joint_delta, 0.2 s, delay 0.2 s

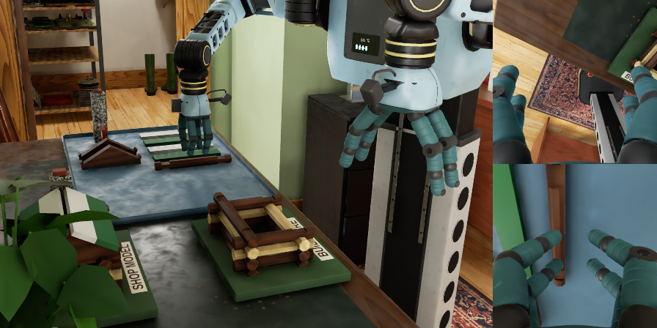R joints 89 112 -116 134 72 -71 -41, 265 -400 61, 1 1 -100, 41 91 1, 26, tips 19 -21 131, 19 22 131, -19 22 131, -19 -22 131. L joints 101 52 -91 92 -83 97 -50, 507 262 255, 0 0 -100, 0 -100 0, 112, tips 19 66 131, 19 -66 131, -19 -66 131, -19 66 131. Torso joints 696. Base. Camera 1165 617 527, -68 -64 -35, -69 72 1

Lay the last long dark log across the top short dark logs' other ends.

R482526485479483530488499t500500500i500500500m500500500r500500500 L500500500500499500500500 B500500500
